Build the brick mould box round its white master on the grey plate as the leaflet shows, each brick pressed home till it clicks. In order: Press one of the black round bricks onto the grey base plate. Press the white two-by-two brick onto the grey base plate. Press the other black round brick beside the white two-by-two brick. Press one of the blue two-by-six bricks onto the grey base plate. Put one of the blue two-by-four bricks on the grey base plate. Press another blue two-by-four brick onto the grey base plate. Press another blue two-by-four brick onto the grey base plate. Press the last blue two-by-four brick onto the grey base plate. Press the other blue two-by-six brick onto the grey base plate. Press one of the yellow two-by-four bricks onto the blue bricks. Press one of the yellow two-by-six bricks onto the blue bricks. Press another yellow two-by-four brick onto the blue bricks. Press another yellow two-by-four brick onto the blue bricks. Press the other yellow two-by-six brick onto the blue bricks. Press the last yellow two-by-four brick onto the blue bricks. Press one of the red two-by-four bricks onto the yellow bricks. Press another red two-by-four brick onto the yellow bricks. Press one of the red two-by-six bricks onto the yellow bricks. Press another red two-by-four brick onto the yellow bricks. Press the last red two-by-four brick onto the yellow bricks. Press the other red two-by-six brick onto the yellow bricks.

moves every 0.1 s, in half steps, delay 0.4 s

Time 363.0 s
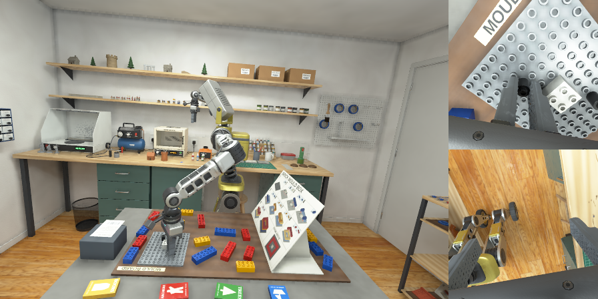C511 R444529669500600500502500600110e509495692 L464636419500600500447500585015e517542449

L500504500
L500504500500500500510
L500502500500500500507
hold
L499500502
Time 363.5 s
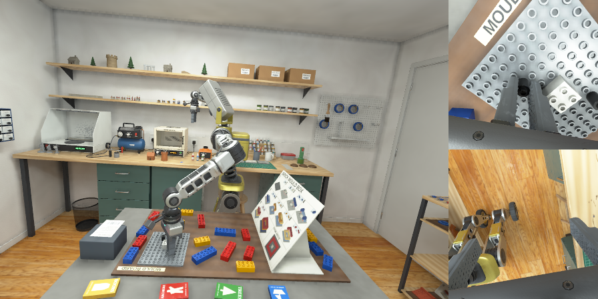C511 R444529669500600500502500600110e509495692 L464636419500600500447500585015e517542449

hold
L500500500
hold
hold
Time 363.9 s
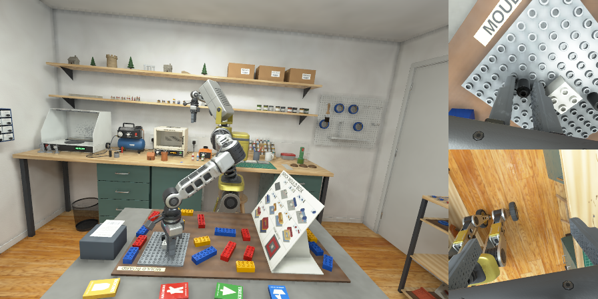C511 R444529669500600500502500600110e509495692 L464636419500600500447500585022e517542449

L500480500
L502460499e526498505
L513452500500498500500e537498509
L527456502500494500531e545498511
L554478499500490500500
L581498501502488501500
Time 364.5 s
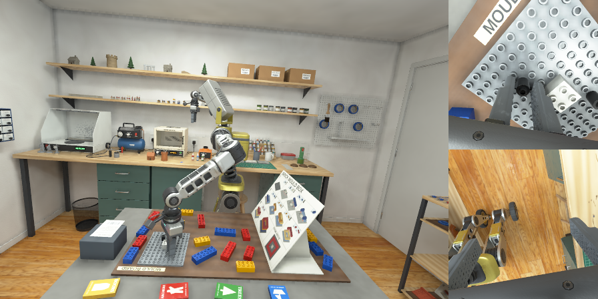C511 R444529669500600500502500600110e509495692 L464633419500600500447500585022e519542450

L600500500502488501500e576492533
L604494501500488500500
L585500502500488500500
L560508501500490500500
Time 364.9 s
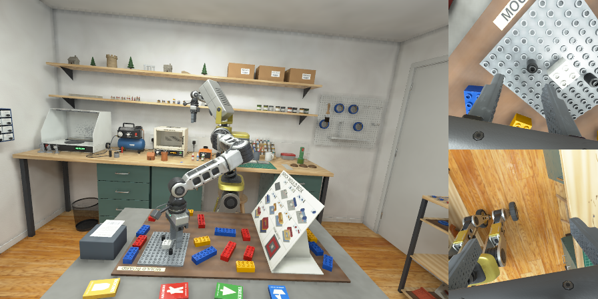C511 R444529669500600500502500600110e509495692 L473626419500600500443500582053e531540454

L534514499501494498500
L513514500
hold
hold
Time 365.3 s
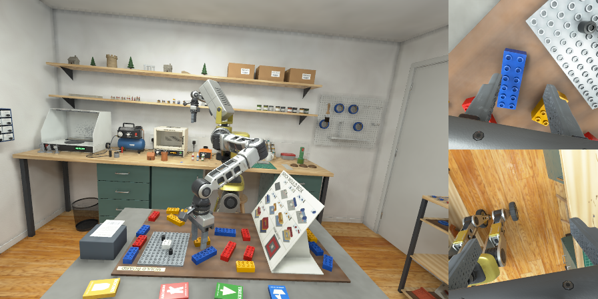C511 R444529669500600500502500600110e509495692 L493626420499600500435499576053e544538460

hold
L500516500
L500532500500498500500e493518494
L498536499
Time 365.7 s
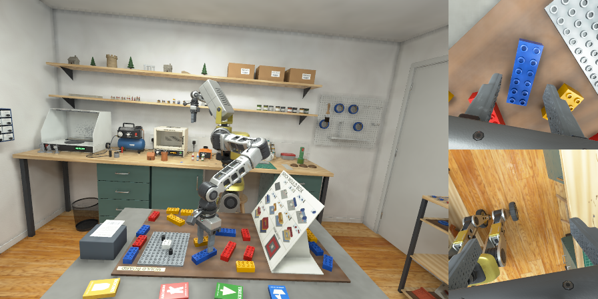C511 R444529669500600500502500600110e509495692 L496628419500600500434500575053e544538460

L501534498
L500524500
L500514500
hold
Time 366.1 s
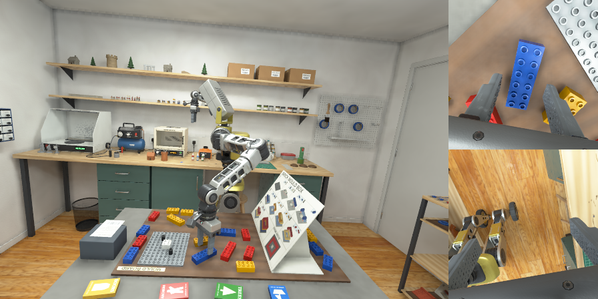C511 R444529669500600500502500600110e509495692 L496633420500600500433500575053e543541459

hold
L500500500500500500460
L500500500500500500460
L500500500500500500460
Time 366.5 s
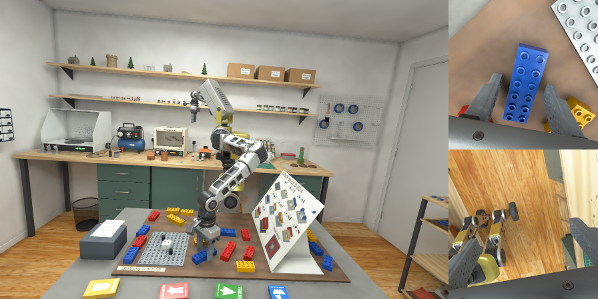C511 R444529669500600500502500600110e509495692 L496637419500600500433500574053e541542459

hold
hold
hold
hold
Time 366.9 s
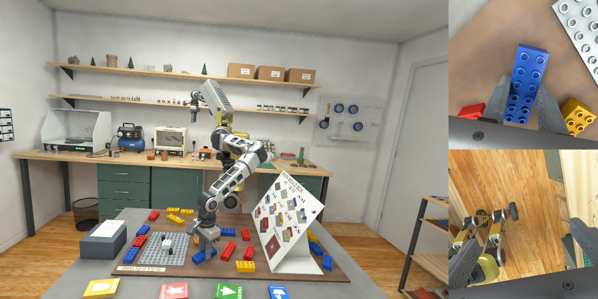C511 R444529669500600500502500600110e509495692 L496637419500600500433500575031e541542459

hold
L500478500
L498456499
L491438502500490500500e516482511
L479430502500478500500e508480507
L454448501500470500500e486486492
L425474501500464500500e461502476
L404494501500460500500
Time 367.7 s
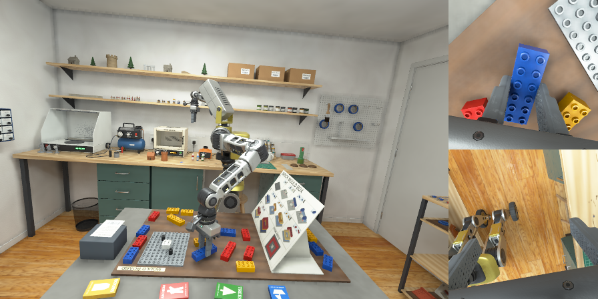C511 R444529669500600500502500600110e509495692 L496631419500600500432500574031e544539460

L394502500500456500500
L391500501500454500500
L393496502500454500500
L398498501499454502500
